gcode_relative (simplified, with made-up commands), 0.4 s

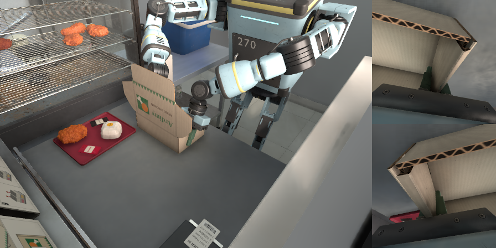R 591 -216 21, 37 -1 -93, 0 100 -1, 9. L 593 17 29, 39 0 -92, 1 100 0, 13. Base. Camera 1103 442 630, -60 -51 -61, -66 75 3

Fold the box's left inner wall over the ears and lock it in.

T1 G91 G1 X0.0 Y0.0 Z0.0 A0.0 B0.0 C0.0 S8.4
T2 G91 G1 X0.3 Y1.8 Z-2.3 A0.0 B0.0 C0.0 S8.6
